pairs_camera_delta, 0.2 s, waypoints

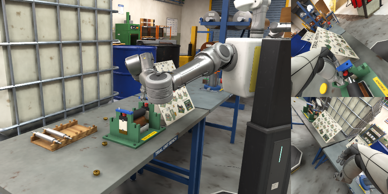R 803 -262 1761, -2 96 26, -99 -6 16, 34, tips 14 26 134, 25 76 136, 7 76 136, -11 76 131. L 4 12 1364, -3 97 24, -52 19 -83, 7, tips 17 -35 122, 19 -68 123, 7 -49 67, -11 -46 60. Base. Camera 539, 2 -97 -26

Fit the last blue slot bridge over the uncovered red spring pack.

R: position x=+0 y=+0 z=+0 grip=-1 thumb thumb_x=+0 thumb_y=+0 thumb_z=+0 middle middle_x=+0 middle_y=-1 middle_z=+0 | L: position x=+0 y=+4 z=+1 rotation rx=+0.1 ry=+0.0 rz=+0.0 grip=-7 thumb thumb_x=+1 thumb_y=-14 thumb_z=-5 index index_x=+3 index_y=+14 index_z=-6 middle middle_x=+0 middle_y=+0 middle_z=+0 ring ring_x=+0 ring_y=+0 ring_z=+0 | base forward=+0 left=+0 turn_left=+0.0
